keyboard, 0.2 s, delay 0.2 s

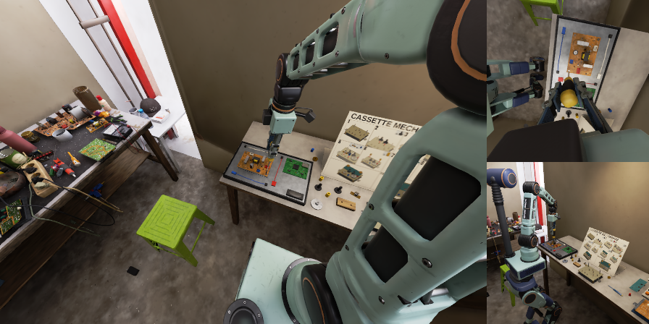R 103 453 395, -4 100 0, -4 -1 100, 28. Base. Camera 1462, 0 80 60, 100 0 0

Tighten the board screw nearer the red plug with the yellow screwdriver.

> d1 q25 x9
